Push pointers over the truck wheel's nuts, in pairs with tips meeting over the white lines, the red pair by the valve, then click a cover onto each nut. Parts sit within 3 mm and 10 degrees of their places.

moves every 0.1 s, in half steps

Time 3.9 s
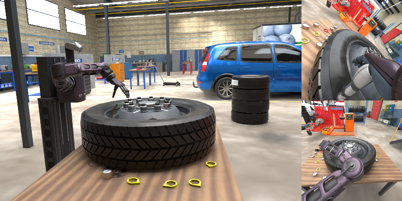C510 R451557625500600500598500478081t513490603i518589604m503590605r489590602l476588586e372515592

R500498502
R500496502
R498488502e498488500
R498474502e498474500
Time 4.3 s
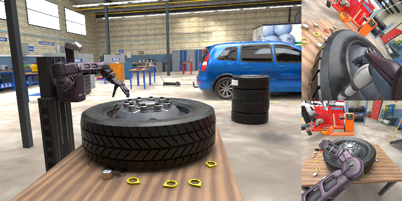C510 R451556625500600500598500478081t513490603i518589604m503590605r489590602l476588586e372514592

R498460504e500464500
R500450502e500460500
R500448502e500456500
R500450502e498454500
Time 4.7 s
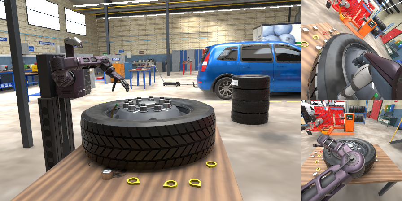C510 R451546625500600500598500478081t513490603i518589604m503590605r489590602l476588586e372506592

R500456502e498456500
R500460502e500462498
R500456502e500458498
R498452502e498454500
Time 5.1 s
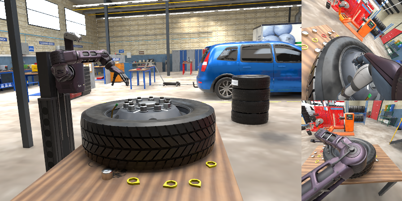C510 R451537625500600500598500478081t513490603i518589604m503590605r489590602l476588586e372497592

R498456504e498456500
R498456504e500460500
R500458502e500460498
R500456502e498456498
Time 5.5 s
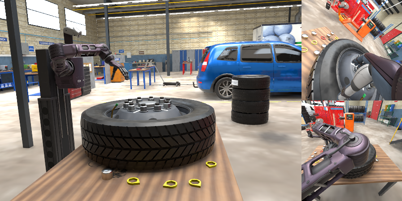C510 R451528625500600500598500478081t513490603i518589604m503590605r489590602l476588586e372488592

R500452502e498454500
R500454502e498458500
R500462502e498462498
R500460502e498460498
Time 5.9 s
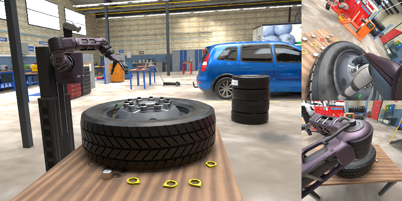C510 R451520625500600500598500478081t513490603i518589604m503590605r489590602l476588586e372479592

R498460502e498458498
R498468504e498462498
R498480504e498474498
hold
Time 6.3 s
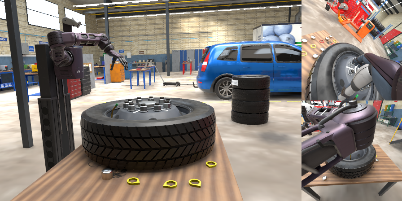C510 R451514626500600500598500478081t513490603i518589604m503590605r489590602l476588586e372472592

hold
hold
R500498502
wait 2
Rr500499500
Ri501500500r500485501l500495502
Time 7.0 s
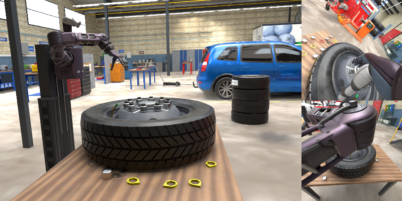C510 R451514625500600500598500478081t513490603i518589604m503590605r489590602l476588586e372472592

Ri502500500m501500500r501459492l503472506
Rm502500500r502448467l506450491
Rr502463457l506453467
Rl501475462
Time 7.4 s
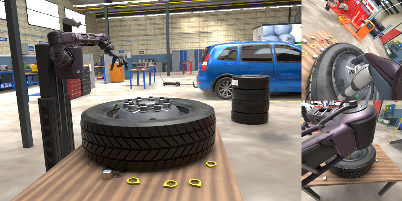C510 R451514625500600500598500478081t513490603i520589604m505590605r491535573l481537577e372472592

Rr501498486l501495476
Rr500499494l501501490
R500498504t500504501i500495501m500495500r500500495
R500488510t500512501i500492501m500488500
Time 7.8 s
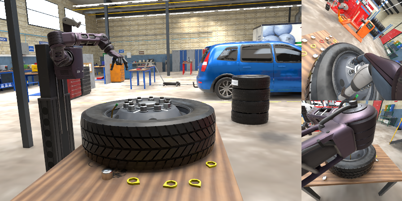C510 R451514625500600500598500478081t513490603i520588605m505588605r492533557l482533551e372472592

R502478518t500509501m500488500l500500499
R506480540i500495500m500495500
R511494562500502500500t500503500i500495500m500497500
R515524578500506502500t500510501i500495501m500495500l500500499
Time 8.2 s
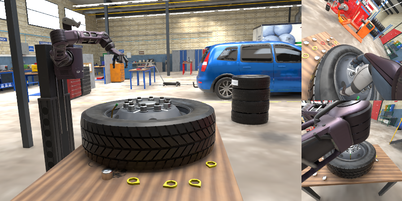C510 R452511632500600500598500478066t513500605i520579605m505578605r492534555l482533550e376469595

R519552584500508502500t500502500i500498500m500499500l500501500
R519574584500510500500t500512500i500494500m500495499r500500499l500500499e574502541
R517582578500512500500t500497499i500500499m500502500r500500501l500500501e576512545
R515586572500512500500r500500501e575510551
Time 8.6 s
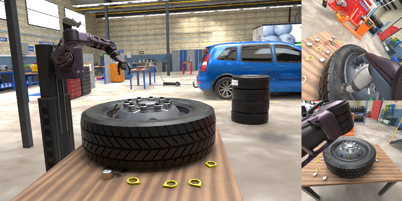C510 R456525649499600500596501471053t513509605i520573605m505574605r492534555l482533550e391469603

R515588568500512500500e573510557
R513590566500508498500t500497500e571522559
R513594564500506498500e567542553
R511598558500500498500l500500499e558556547
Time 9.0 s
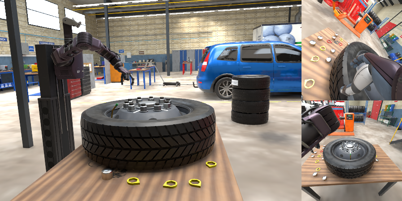C510 R459543662499600500594501465062t513502604i520576605m505577605r492534556l482533551e406473615

R509600552500496500500e550566544
R506602546500490500500e540568538
R504602540500484498500e530578530
R502606534500480498500e520586518
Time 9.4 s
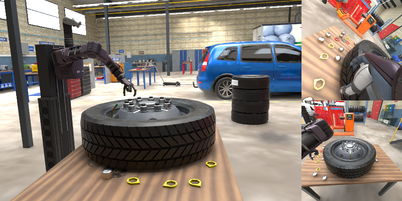C510 R461564671499600500596501471062t513502604i520576605m505577605r492534556l482533550e415487623

R502608530500478498500
R500610526500476498500
R500608520500478498500e504576522
R500596516500484498500e502566522
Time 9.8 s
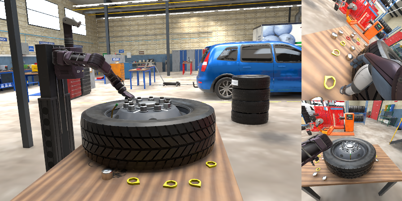C510 R461586676499600500599500486062t513502604i520576605m505577605r492534556l482533550e417504628

R500578510500490498500e496562516
R500556506e492550508
R500540502500498500500
R500524502
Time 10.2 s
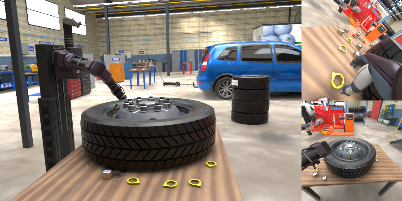C510 R462600677500600500600500490062t513502604i520576605m505577605r492534556l482533550e416514630

R498512502
R498506502
hold
hold
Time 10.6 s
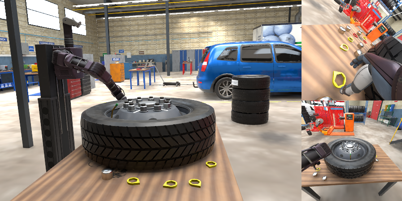C510 R461602677500600500600500490062t513502604i520576605m505577605r492534556l482533550e416516631

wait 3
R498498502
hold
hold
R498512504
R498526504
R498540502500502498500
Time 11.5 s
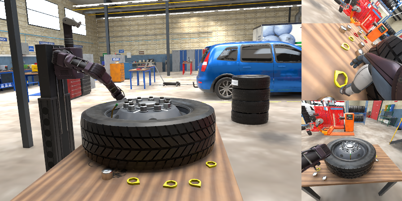C510 R461605678500600500600500490062t513502604i520576605m505577605r492534556l482533550e415518632

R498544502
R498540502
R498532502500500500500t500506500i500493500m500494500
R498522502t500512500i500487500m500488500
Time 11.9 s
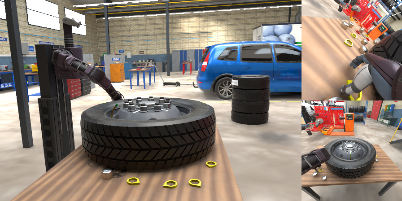C510 R461613678500600500599500490056t513505605i520572605m505574605r492534556l482533550e414524634

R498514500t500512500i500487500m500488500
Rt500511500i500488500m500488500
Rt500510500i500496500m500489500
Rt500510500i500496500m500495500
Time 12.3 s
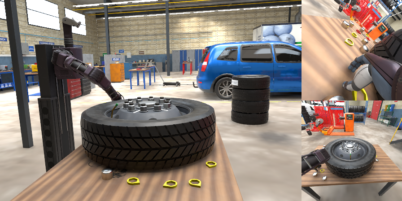C510 R461613678500600500599500490033t513514605i520560605m505559605r492534556l482533550e414526634

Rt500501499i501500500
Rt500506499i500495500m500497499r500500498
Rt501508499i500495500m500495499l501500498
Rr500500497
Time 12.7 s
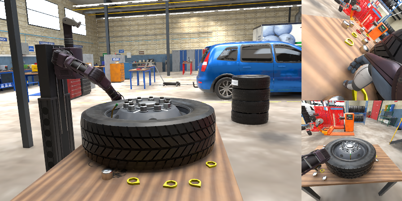C510 R461613678500600500599500490025t513518604i520555605m505555605r492534554l482533549e414526634

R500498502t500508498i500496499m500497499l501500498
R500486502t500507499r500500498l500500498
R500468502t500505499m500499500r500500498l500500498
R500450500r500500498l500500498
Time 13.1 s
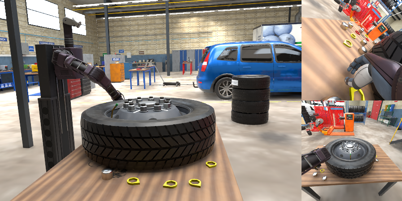C510 R461609678500600500599500490015t513525603i520552604m505553604r492534552l482533546e414524633

R498460500t500497501i500504501m500503501r500500502l500500502
hold
Rm500503501
Rr500500502l500500501
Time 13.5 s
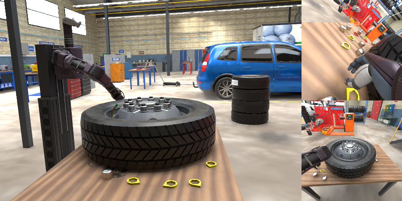C510 R461606677500600500599500490021t513522604i520556605m505556605r492534554l482533548e414521631

Rt500491500i500509500m500509500l500500502
Rt500483500i500517500m500517500
hold
hold
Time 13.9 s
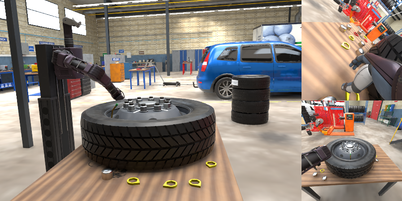C510 R461606677500600500599500490052t513507604i520572605m505572605r492533555l482533550e414521631

hold
hold
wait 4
R498488502
R498474500
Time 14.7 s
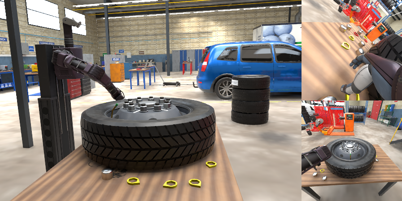C510 R461605678500600500599500490055t513505604i520573605m505573605r492533555l482533550e414520631

R496458494500504500500
R492450486500508500500
R480452472500518500500e494468468
R470464458500526500500t500497500i500504500m500504500e488474464
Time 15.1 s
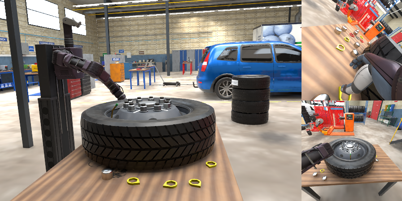C510 R459596674500600500599500483056t513505604i520573605m505573605r492533555l482533550e414515626

R468480454500530500500
R474494460500528502500
R484516472498524502500
R490534482498516500500
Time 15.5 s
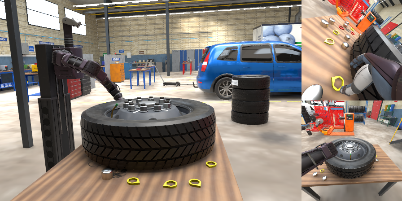C510 R454595666500600500594500465062t513503604i520577605m505577605r492533555l482533550e411514621

R494538492500508500500
R496530496500504500500
R500518500
R498510502
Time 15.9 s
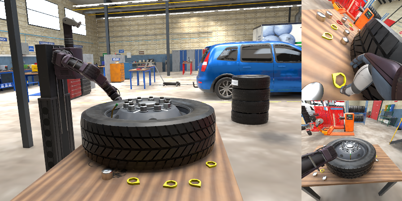C510 R454601664500600500592500461062t513503604i520577605m505577605r492533555l482533550e410519622

hold
R498500502
R500500502
hold
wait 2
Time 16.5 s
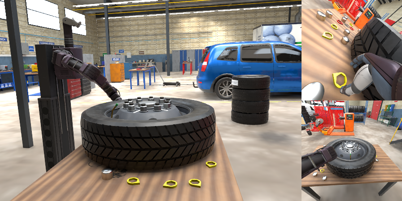C510 R454602665500600500592500461062t513503604i520577605m505577605r492533555l482533550e410520622

R498498500500498500500
R498500498
R500512498498498500500
R500526500498498500500e502510510
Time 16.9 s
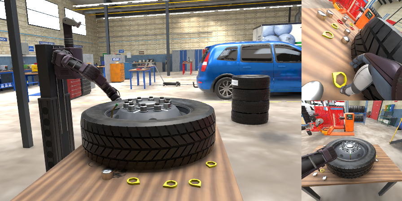C510 R454603664500600500593500462062t513503604i520577605m505577605r492533555l482533550e409520622

R500536500
R498542500500498500500
R498538502
R498530502t500508500i500494500m500494500
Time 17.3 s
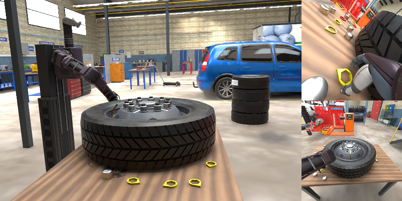C510 R454611664500600499593500463062t513503604i520577605m505577605r492533555l482533550e409524624

R500520502t500514500i500487500m500488500
R500514502t500513500i500488500m500488500
Rt500512500i500488500m500488500
Rt500499500i500499500m500499500
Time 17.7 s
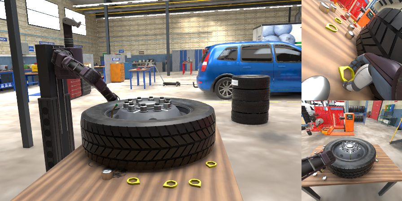C510 R454613664500600500593500463038t513514605i520564606m505565606r492533555l482533550e408527625

Rt500504500i500499500m500499500r500500499l500500499
Rt501506499m500499499r500500497l501500498
Rt501509499i499497499m500497499
Ri499496499m500496499l501500498
Rr500500498l500500498
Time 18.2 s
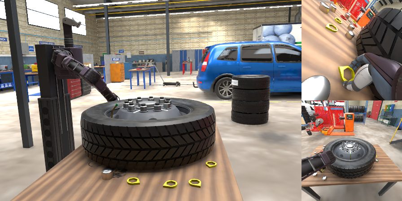C510 R454613664500600500593500463038t513515604i520565605m505565605r492533552l483533548e408527625

R498494502
R498484502i500496500r500500498l500500498
R500468502e506476490
R500450502e508462484
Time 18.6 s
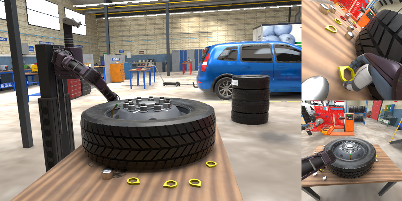C510 R454610664500600500593500463038t513515604i520565605m505565605r492533550l482533546e409525624

R500432502500504500500t500507499r500501499l500501499e508456482
R500418504500508500500e506452480
R500410504500514500500e510446486
R502408506500520500500r499501499l500501499e512446492
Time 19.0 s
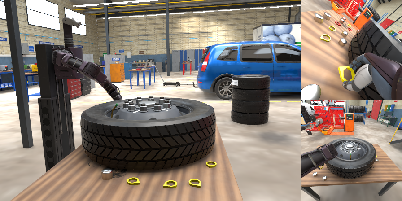C510 R454597664500600500592500460038t513515604i520564605m505565605r492534549l482534545e410515621

R502408508500524500500e522432508
R504406508500528500500e530408522
R504406506498530502500e532392534
R504406504498532502500
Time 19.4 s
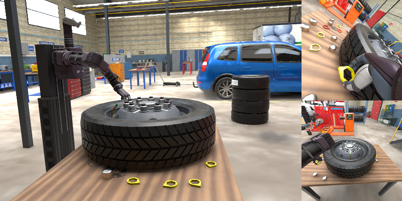C510 R455576665501600500582500442038t513515604i520564605m505565605r491535549l482535544e415498624

R506408496498534500500e514390538
R512410484500534500500e504384536
R520416468498532500500e492392526
R524430450500530500500e482428502
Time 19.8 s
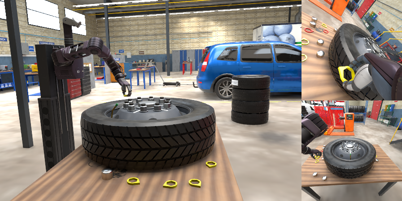C510 R457558662501600500567499425038t513515604i520564605m505565605r491535549l482535544e416477629

R529450434500524500500
R531468424500520500500
R531480418498516500500
R533488414498514500500
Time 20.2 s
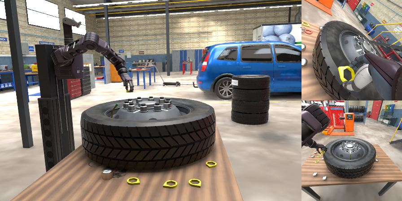C510 R463551646501600500555499416038t513515604i520564605m505565605r491535549l482535544e411472623

R533490416498514500500
R531492416498516500500e486504478
R531490418498518500500
R531490416500520498500
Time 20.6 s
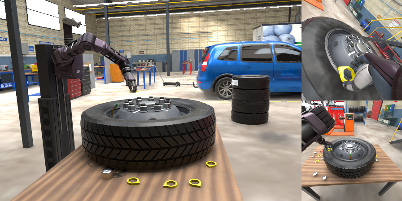C510 R470549629500600499545499411038t513515604i520564605m505565605r491535549l482535544e409473618

R531490416500522498500
R529488416500524500500
R529488416498528500500
R531488416498530500500
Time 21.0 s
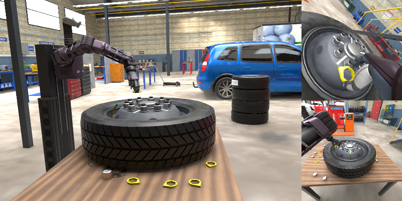C510 R476547613500600500532500405038t513515604i520564605m505565605r491535549l482535544e409478617

R529492424498528498500
R525498434500524498500
R518504452500518498500
R510508470498512500500
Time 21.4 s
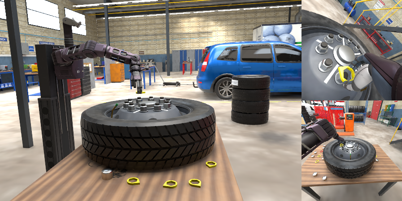C510 R482547597500600501512501401038t513515604i520564605m505565605r491535549l482535544e413485620

R506510486
R502510494
R500506500500500498500
R498502502
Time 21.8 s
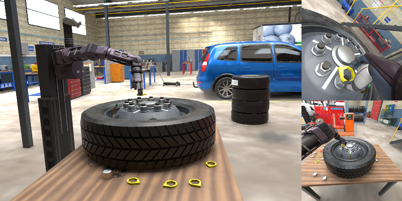C510 R483549594500600500510500400038t513515604i520564605m505565605r491535549l482535544e414488622

hold
hold
hold
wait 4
R494498504e498490500
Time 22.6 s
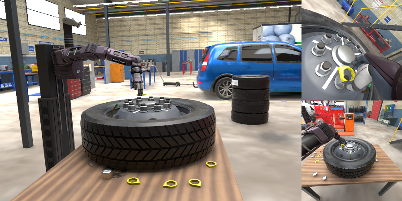C510 R483549594500600500510500400038t513515604i520564605m505565605r491535549l482535544e414488622

R490500506t500511498i500494499m500495499r500501499
R486508506500498500500t500512498l500500499
R486518506t501513498i500493499m500494499
R490520504r500501499
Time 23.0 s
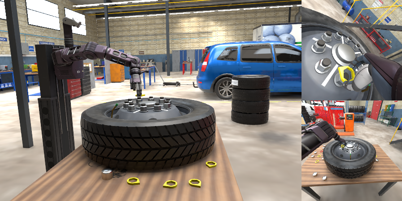C510 R481551595500600500511500401037t512515604i520564605m505565605r491536548l482535543e413486620

R496518502
R500516502
R498518504
R498520502
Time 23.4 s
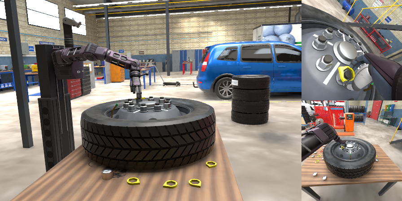C510 R481555595500600500511500401037t513515604i521564605m506565605r491536547l482535543e413489620

R498522502
R498522502
R498520502
R498514502
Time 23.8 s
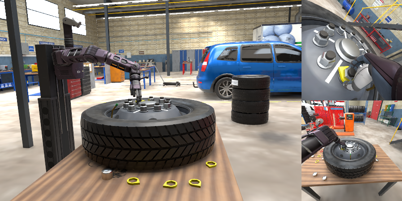C510 R481560595500600500510500401037t513515604i521564605m505565605r491536547l482535543e414492621

R498510502
R498506502
hold
hold
R500500502t501506499i499497500m500497500
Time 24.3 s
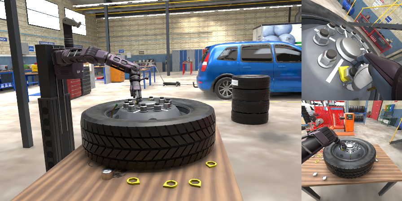C510 R481561595500600500510500401037t513515604i521564605m506565605r491536547l482535543e414493621

R498498502t501500500i500500501m500500501
R498496502t500498500i500502500m500502500
Rt500496500i500504500m500504500
Rt500494500i500506499m500506499r500500501l500500501
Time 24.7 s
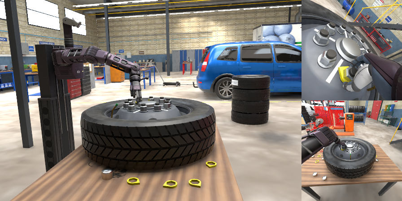C510 R481561595500600500511500401043t513512604i520567606m506568606r491536547l482535543e414493621

Rm500504500r500498505l500499503
Rt500497500r500499503
Rr500498505l501499504
Rr500499504l501499503
